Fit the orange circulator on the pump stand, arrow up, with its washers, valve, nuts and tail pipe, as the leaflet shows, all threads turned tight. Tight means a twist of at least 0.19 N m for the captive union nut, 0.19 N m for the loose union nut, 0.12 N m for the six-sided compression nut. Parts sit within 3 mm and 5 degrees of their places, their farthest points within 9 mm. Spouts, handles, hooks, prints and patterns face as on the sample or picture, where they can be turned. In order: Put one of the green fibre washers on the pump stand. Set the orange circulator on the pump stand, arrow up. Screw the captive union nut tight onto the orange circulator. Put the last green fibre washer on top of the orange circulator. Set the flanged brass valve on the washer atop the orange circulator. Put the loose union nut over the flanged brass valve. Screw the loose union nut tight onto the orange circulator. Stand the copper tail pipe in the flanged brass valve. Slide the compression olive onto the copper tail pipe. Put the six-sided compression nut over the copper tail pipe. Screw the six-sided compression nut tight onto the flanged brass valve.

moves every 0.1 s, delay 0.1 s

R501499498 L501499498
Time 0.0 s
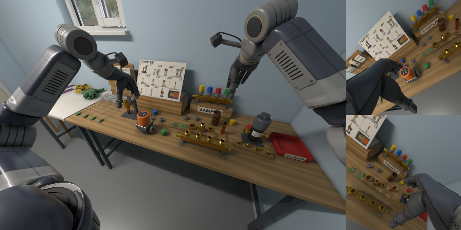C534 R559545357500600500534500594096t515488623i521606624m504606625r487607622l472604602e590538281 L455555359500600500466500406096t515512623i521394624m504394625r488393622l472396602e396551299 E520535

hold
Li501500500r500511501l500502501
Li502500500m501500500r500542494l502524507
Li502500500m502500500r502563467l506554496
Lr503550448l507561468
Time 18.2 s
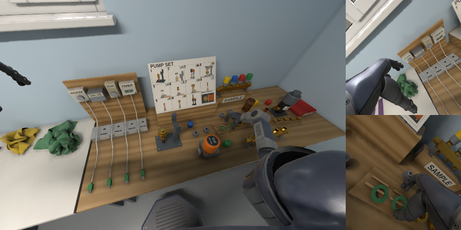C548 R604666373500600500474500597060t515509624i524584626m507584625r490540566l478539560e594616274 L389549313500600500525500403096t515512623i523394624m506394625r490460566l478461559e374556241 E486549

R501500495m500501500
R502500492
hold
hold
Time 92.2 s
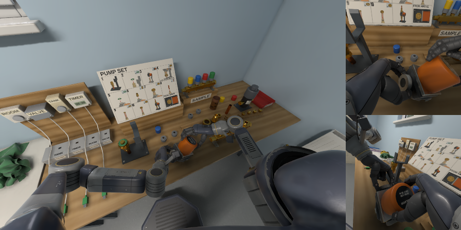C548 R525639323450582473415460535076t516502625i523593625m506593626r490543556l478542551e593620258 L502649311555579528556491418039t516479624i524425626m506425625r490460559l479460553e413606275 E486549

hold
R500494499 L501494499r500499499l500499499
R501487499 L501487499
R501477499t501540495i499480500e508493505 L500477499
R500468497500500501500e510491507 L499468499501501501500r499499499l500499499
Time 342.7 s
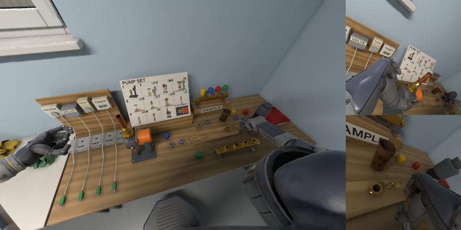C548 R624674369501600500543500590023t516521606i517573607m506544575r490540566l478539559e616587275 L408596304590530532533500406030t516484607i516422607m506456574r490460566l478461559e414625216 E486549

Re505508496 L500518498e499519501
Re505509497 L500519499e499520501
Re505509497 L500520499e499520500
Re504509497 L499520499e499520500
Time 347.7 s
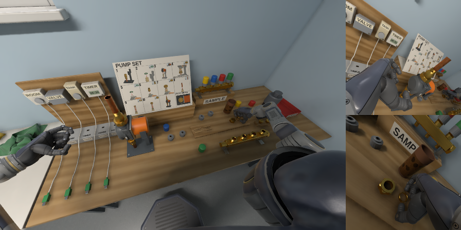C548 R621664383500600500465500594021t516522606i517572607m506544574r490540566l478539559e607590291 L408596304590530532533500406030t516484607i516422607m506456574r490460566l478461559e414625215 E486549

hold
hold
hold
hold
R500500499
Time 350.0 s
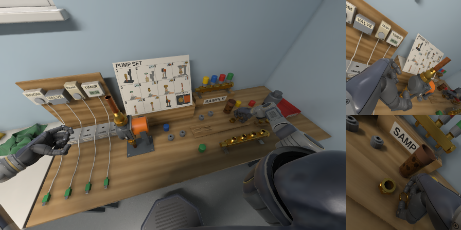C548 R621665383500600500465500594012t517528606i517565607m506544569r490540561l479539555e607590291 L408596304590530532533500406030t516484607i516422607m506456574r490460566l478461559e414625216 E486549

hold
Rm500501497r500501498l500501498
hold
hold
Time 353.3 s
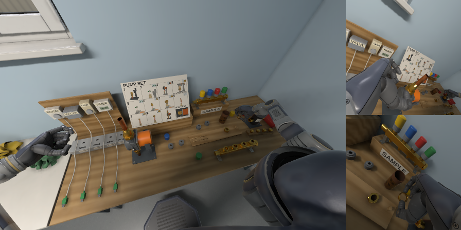C548 R621659383500600500465500594012t517528607i518565608m506545564r490542557l478541552e609588289 L408596304590530532533500406030t516484607i516422607m506456574r490460566l478461559e414625216 E486549

hold
hold
R499495498
R497491498
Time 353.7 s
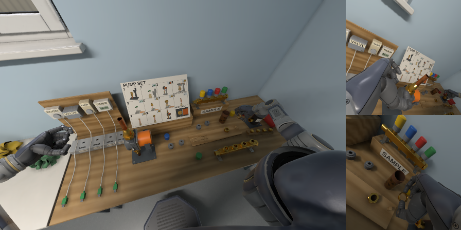C548 R621659383500600500465500594012t517528607i518565608m506545564r490542557l478541552e610587289 L408596304590530532533500406030t516484607i516422607m506456574r490460566l478461559e414625215 E486549

R496491498
R494491497
R490489496
R485486495
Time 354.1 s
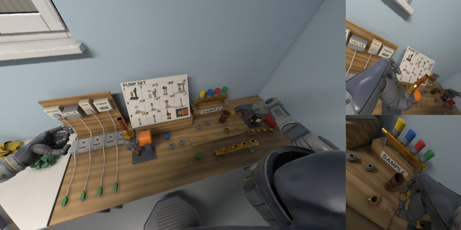C548 R619655382500600500465500594012t517528607i518565608m506545564r490542557l478541552e611586286 L408596304590530532533500406030t516484607i516422607m506456574r490460566l478461559e414625215 E486549

R475480492500499500500
R466475489500498500500e512486483
R460473486e512482485
R458472486500498501500e510481488
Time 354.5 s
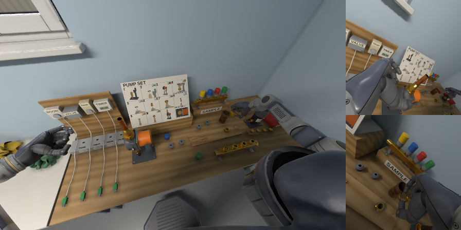C548 R607646379501600500463500593012t517528607i518565608m506545564r490542557l478541552e616582280 L408596304590530532533500406030t516484607i516422607m506456574r490460566l478461559e414625215 E486549

R456471486e508480493
R456471486500498500500e507478495
R457471487500498500500e505478499
R457471487e503478502
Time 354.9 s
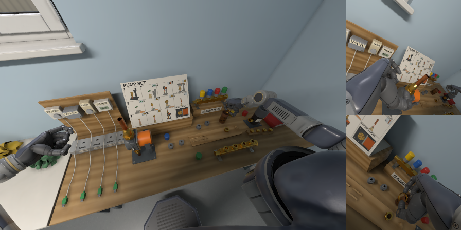C548 R586632373501600501461500592012t517528607i518565608m506545564r490542557l478541552e620570276 L408596304590530532533500406030t516484607i516422607m506456574r490460566l478461559e414625216 E486549

R457471486499498501500e501479505
R458472486e499480508
R458472487500498500500e498479510
R457471487e496480512
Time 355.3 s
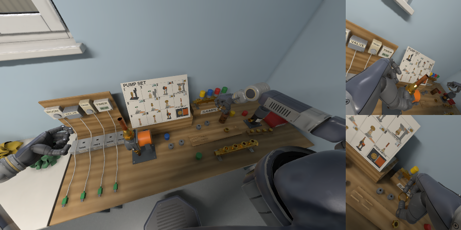C548 R569622368500600500459500591012t517528607i518565608m506545564r490542557l478541552e621563277 L408596304590530532533500406030t516484607i516422607m506456574r490460566l478461559e414625216 E486549

R457471487500499501500e494479515
R457472486500498501500e492479517
R458471486e491479517
R458472486500498500500e488479520
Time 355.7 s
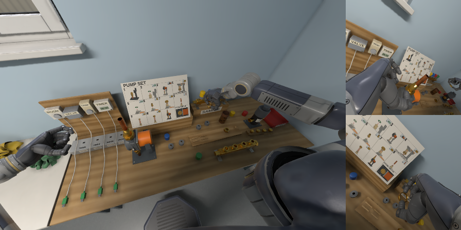C548 R548608362500600501456499590012t517528607i518565608m506545564r490542557l478541552e618551285 L408596304590530532533500406030t516484607i516422607m506456574r490460566l478461559e414625216 E486549

R457473486
R456475486499498500500
R454479486e481496530
R452482486500498501500e478508534
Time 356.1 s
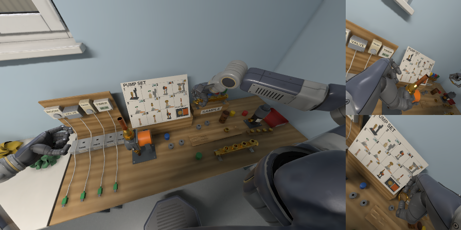C548 R531598357501600500454500589012t517528607i518565608m506545564r490542557l478541552e613545292 L408596304590530532533500406030t516484607i516422607m506456574r490460566l478461559e414625216 E486549

R452487485e474508535
R452492484500499500500e467508537
R451495484500499500500e462510537
R450498485500498500500e460502533
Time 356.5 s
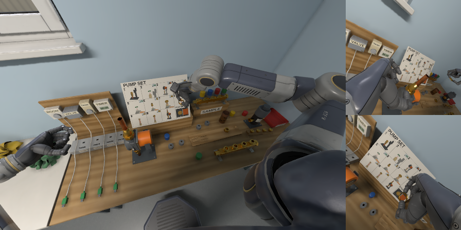C548 R509593350500600500452500588012t517528607i518565608m506545564r490542557l478541552e601548308 L408596304590530532533500406030t516484607i516422607m506456574r490460566l478461559e414625216 E486549

R450499484e456494529
R451499484e454491525
R451500484500499501500e452493521
R451500485e450496518
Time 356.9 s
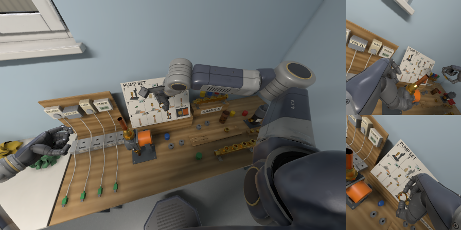C548 R487593344500600500451500587012t517528607i518565608m506545564r490542557l478541552e582546321 L408596304590530532533500406030t516484607i516422607m506456574r490460566l478461559e415625215 E486549

R451499484500498500500e448496514
R451499484501498500500e448498510
R452499485t501502499i500495498l500501500e450499506
R456500486500499501500e454499502
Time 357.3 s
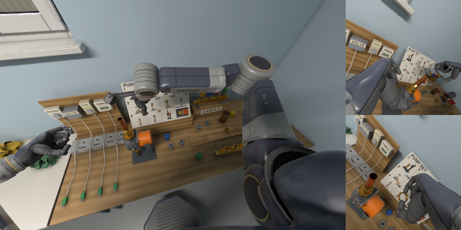C548 R464593337500600500449500586012t517528607i518565608m506545564r490542557l478541552e559545327 L408596304590530532533500406030t516484607i516422607m506456574r490460566l478461559e415625215 E486549

R466499488e464498499
R477499491500499500500
R490499495
hold
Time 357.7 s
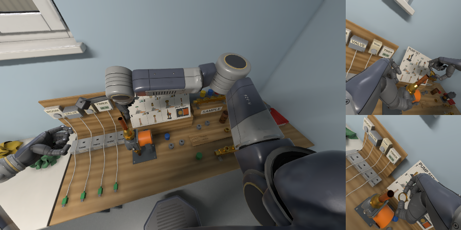C548 R451593333501600500448501585012t518528607i518565608m506545564r490543557l478542552e543544327 L408596304590530532533500406030t516484607i516422607m506456574r490460566l478461559e415625216 E486549

hold
hold
hold
hold
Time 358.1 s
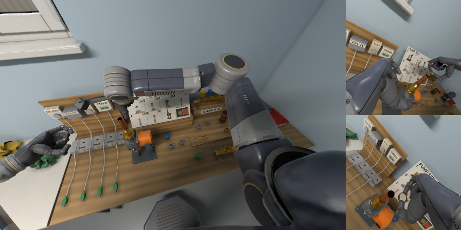C548 R450593333500600500448500585012t518528607i518565608m506545564r490543557l478542552e542544327 L408596304590530532533500406030t516484607i516422607m506456574r490460566l478461559e415625215 E486549

hold
R502500499
hold
hold
hold
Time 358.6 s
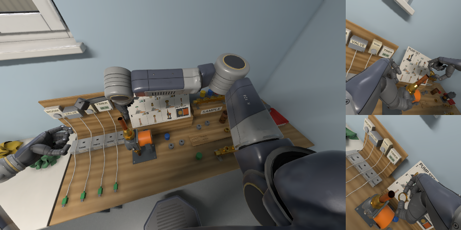C548 R451593333500600500448500585012t518528607i518565608m506545564r490543557l478542552e542544327 L408596304590530532533500406030t516484607i516422607m506456574r490460566l478461559e415625215 E486549

hold
R494501495494500500500
R488502491488500500500
R488504491488500499500
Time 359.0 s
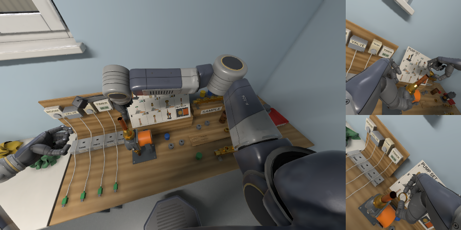C548 R448593331501600494448506585012t518528607i518565608m506545564r490543557l478542552e541545327 L408596304590530532533500406030t516484607i516422607m506456574r490460566l478461559e415625216 E486549

R491505494491500499500
R496505496
R500505498
R502503499t499503499
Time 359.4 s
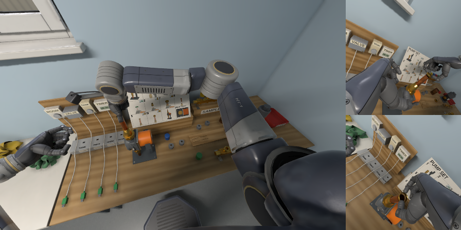C548 R445596329502598483448516584012t518528607i518565608m506545564r490543557l478542552e537548327 L408596304590530532533500406030t516484607i516422607m506456574r490460566l478461559e415625215 E486549

R503501499
hold
hold
R500500499499500500500
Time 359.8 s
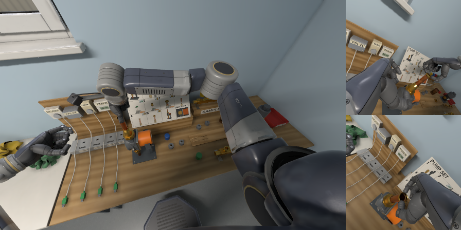C548 R445596329502599483448515584012t518528607i518564608m506545564r490543557l478542552e536549327 L408596304590530532533500406030t516484607i516422607m506456574r490460566l478461559e415625215 E486549

R500501499
R501502499499500500500
R502503499
R502503499
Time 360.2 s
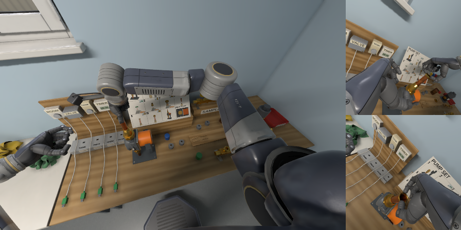C548 R445597329502598481448517584012t518528607i518564608m506545564r490543557l478542552e536549327 L408596304590530532533500406030t516484607i516422607m506456574r490460566l478461559e415625215 E486549

R502503499
R501502499
hold
hold
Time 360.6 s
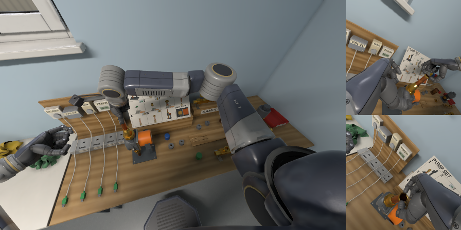C548 R445599329502598481448517584012t518528607i518564608m506545564r490543557l478542552e536550328 L408596304590530532533500406030t516484607i516422607m506456574r490460566l478461559e415625215 E486549

hold
R503506498499501503500e504502501
R503513498498502506500
R504513500496502508500
R503511500494502509500
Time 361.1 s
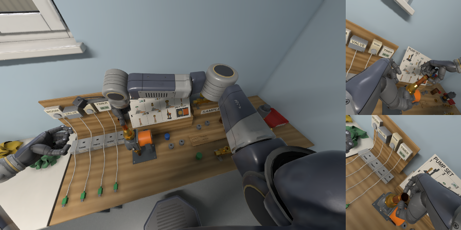C548 R445602329497598480448516584012t518528607i518564608m506545564r490543557l478542552e539552328 L408596304590530532533500406030t516484607i516422607m506456574r490460566l478461559e415625216 E486549

R503512499494501509500
R502515499495501508500
R502518499
R502520499
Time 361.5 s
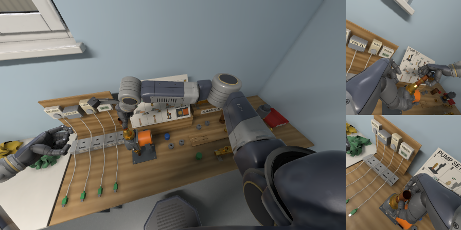C548 R444609329484594471448516584012t518528607i518564608m506545564r490543557l478542552e546562329 L408596304590530532533500406030t516484607i516422607m506456574r490460566l478461559e415625215 E486549

R501517499500500501500e502506500
R501512499e502503500
Re501502500
R502501499
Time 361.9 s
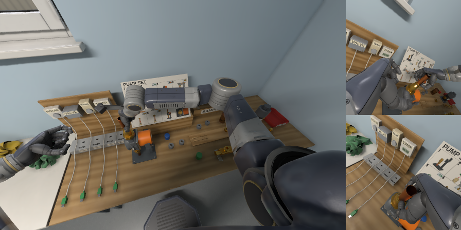C548 R445614329483594471448516584012t518528607i518564608m506545564r490543557l478542552e547563329 L408595304590530532533500406030t516484607i516422607m506456574r490460566l478461559e415625215 E486549

hold
hold
Rt499502498i500497499
Rt500501500i500499500
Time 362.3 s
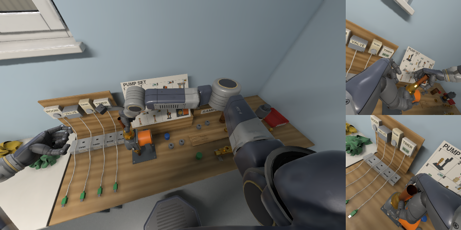C548 R445615329483594471448516584012t518528607i518564608m506545564r490543557l478542552e547563329 L408595304590530532533500406030t516484607i516422607m506456574r490460566l478461559e414625215 E486549

Rt500499500i500501500
Rt500497500i500502500
Rt500496501i500504500
R501499499t499495500i499505500
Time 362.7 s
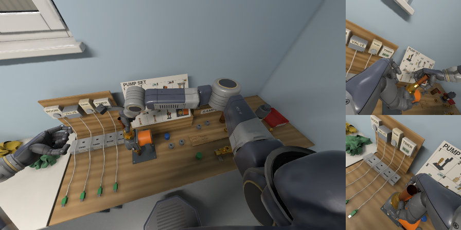C548 R445615329483594471448516584014t517526607i518565608m506545564r490543557l478542552e547563329 L408595304590530532533500406030t516484607i516422607m506456574r490460566l478461559e414625215 E486549

Rt498490501i498512500m500499504r500500502l500499502
Rt498488504i498513505m500500506r501497504l501497503
Rm500500506r501497504l500499503
Rm500500506r500499503
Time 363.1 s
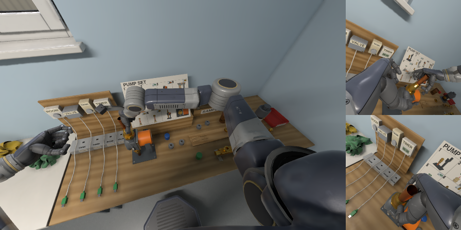C548 R444615329483594471448516584033t515514610i515579611m506544569r490541560l478539554e547563329 L408595304590530532533500406030t516484607i516422607m506456574r490460566l478461559e414625215 E486549

Rr500500502l500500502
Rr500500502
Rr500500502
Rr500500502l501500502
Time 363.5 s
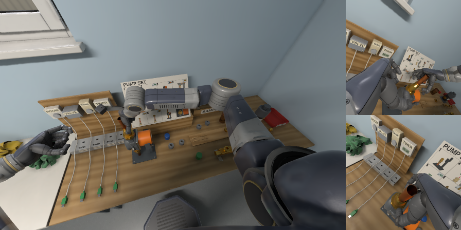C548 R444615329483594471448516584036t515511612i515581613m506544574r490540563l478539557e547563329 L408595304590530532533500406030t516484607i516422607m506456574r490460566l478461559e414625215 E486549

R502498499r500500502
R502494499r500500502
R501488499l500500501
R501480499
R501472499
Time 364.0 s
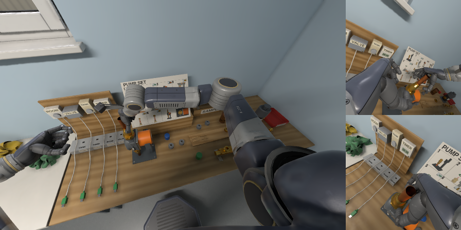C548 R444612329483594471448516584036t515511612i515581613m506544574r490540566l479539559e547562329 L408595304590530532533500406030t516484607i516422607m506456574r490460566l478461559e414625215 E486549

R501466499l500500501
R502463499e497480500
R502469499 Le501498501
R501478499
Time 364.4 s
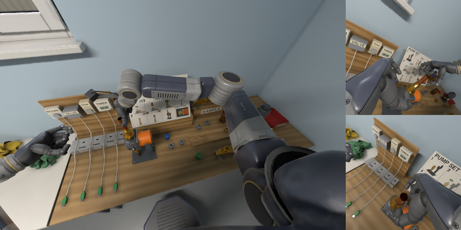C548 R445599329483594471448516584036t515511612i515581613m506544574r490540566l478539560e546557329 L408597304590530532533500406030t516484607i516422607m506456574r490460566l478461559e415625215 E486549

R501488498e497492499
Re500495500
hold
hold
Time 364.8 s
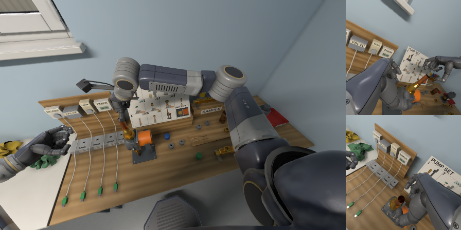C548 R444593328483594471448516584036t515511612i515581613m506544574r490540566l478539560e545554329 L408596304590530532533500406030t516484607i516422607m506456574r490460566l478461559e415625216 E486549

hold
hold
R502499500
hold
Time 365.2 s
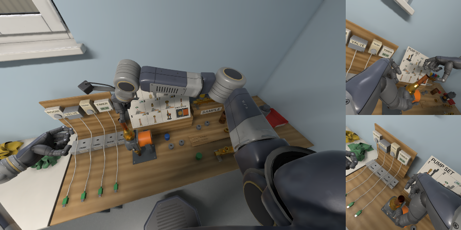C548 R444594328483594471448516584036t515511612i515581613m506544574r490540566l478539560e545554329 L408597304590530532533500406030t516484607i516422607m506456574r490460566l478461559e416625216 E486549

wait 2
Rt500500501i500501502m500500502
Rt501496506i501507507m499501512
Rt502488510i503516511m498514534
Rt500481510i506520509m499536546
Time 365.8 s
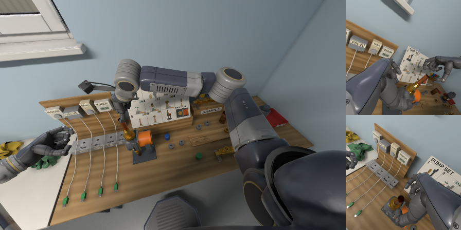C548 R445594329483594471448516584041t516509616i516587618m506544582r490540566l478539560e545554329 L408597304590530532533500406030t516484607i516422607m506456574r490460566l478461559e416625216 E486549

Rt498482505i507512504m501557536
Rt500489501m502548516
Rt500495499i503503499m502528502
hold
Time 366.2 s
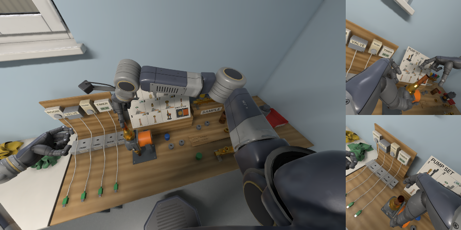C548 R445594329483594471448516584096t516489623i523603625m506601626r490540566l478539560e546554329 L408597304590530532533500406030t516484607i516422607m506456574r490460566l478461559e416625216 E486549

Rt499499500
Rm500501500
hold
hold
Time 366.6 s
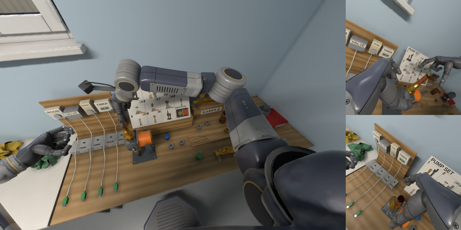C548 R445594329483594471448516584096t515487623i524606624m507606625r490540566l478539560e545554329 L408597304590530532533500406030t516484607i516422607m506456574r490460566l478461559e416625216 E486549

R517500503502504498500t500505501i500490501m500495500
R533499508503508497500t500512501i500483501m500488500
R544498512503510496500t500512501i500485501m500488500e530490498
R549499514503511496500t500513500i500487500m500488500e534488496
